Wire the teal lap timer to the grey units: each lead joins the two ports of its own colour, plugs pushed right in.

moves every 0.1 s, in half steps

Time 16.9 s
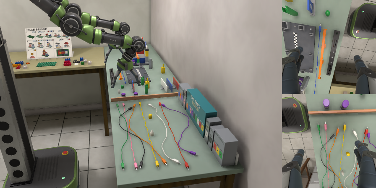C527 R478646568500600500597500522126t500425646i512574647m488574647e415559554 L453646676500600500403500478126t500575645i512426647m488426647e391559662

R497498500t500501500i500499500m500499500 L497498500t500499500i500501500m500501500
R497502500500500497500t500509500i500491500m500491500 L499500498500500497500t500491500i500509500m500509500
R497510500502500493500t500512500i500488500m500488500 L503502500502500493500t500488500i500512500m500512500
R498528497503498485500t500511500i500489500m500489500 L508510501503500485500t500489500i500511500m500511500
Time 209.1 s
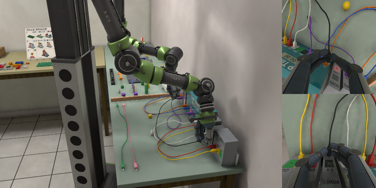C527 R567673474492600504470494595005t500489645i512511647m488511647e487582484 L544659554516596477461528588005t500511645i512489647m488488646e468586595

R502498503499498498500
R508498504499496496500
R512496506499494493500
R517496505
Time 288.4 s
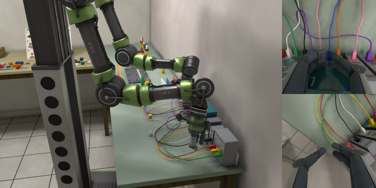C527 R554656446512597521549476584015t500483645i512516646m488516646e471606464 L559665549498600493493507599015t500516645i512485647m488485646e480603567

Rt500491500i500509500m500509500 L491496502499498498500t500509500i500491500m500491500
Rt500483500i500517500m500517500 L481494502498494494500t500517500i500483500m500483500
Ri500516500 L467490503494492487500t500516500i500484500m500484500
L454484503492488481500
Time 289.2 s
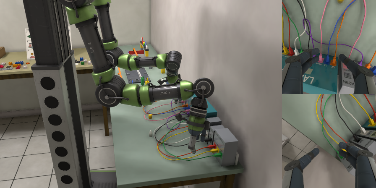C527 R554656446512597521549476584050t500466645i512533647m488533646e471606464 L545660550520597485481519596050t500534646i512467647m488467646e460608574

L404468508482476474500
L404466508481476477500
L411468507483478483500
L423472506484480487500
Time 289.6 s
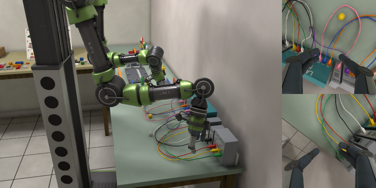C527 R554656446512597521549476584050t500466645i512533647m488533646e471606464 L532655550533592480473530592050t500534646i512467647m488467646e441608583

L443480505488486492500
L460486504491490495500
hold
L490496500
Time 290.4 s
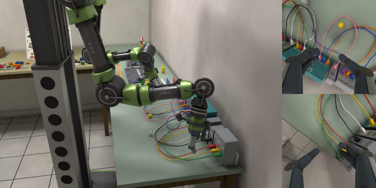C527 R554656446512597521549476584050t500466645i512533647m488533646e472606464 L524652551538589477468536587050t500534646i512467647m488467646e432607588

hold
hold
hold
hold
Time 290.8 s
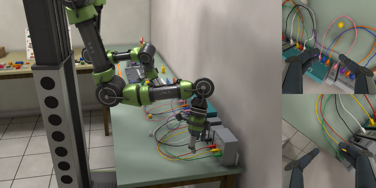C527 R554656446512597521549476584050t500466645i512533647m488533646e471606464 L524652551538589477468536587050t500534646i512467647m488467646e432607588

done
